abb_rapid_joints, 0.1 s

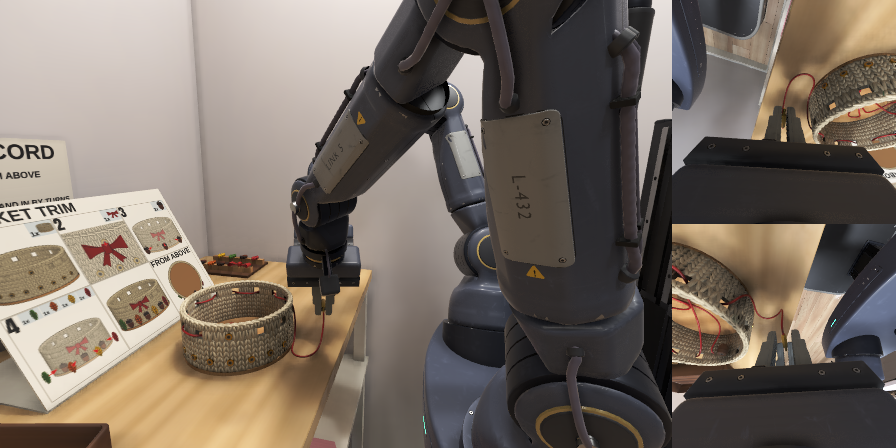R joints -5 19 16 111 1 55 -83, 367 -45 104, -11 41 -91, -97 -26 1, 21. L joints -9 18 24 120 -12 36 -35, 355 -1 93, 11 -41 -91, 97 26 0, 7. Torso joints 402. Base. Camera 213 520 347, 22 -95 -20, -97 -23 1
T_ROB_R: MoveAbsJ [-5.5,19.4,16.2,110.7,1.1,55.2,-83.3], vmax, fine, tool0;
T_ROB_R: g_MoveTo 20.7;
T_ROB_L: MoveAbsJ [-9.4,18.0,23.6,120.5,-11.9,35.7,-35.4], vmax, fine, tool0;
T_ROB_L: g_MoveTo 6.8;
Set_torso [402.4];
Set_base [0.0,0.0,0.0];

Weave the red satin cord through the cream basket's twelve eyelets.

T_ROB_R: MoveAbsJ [-5.3,20.4,16.3,111.7,1.2,52.9,-83.7], vmax, fine, tool0;
T_ROB_L: g_MoveTo 0.0;
Set_base [0.1,-0.2,0.0];
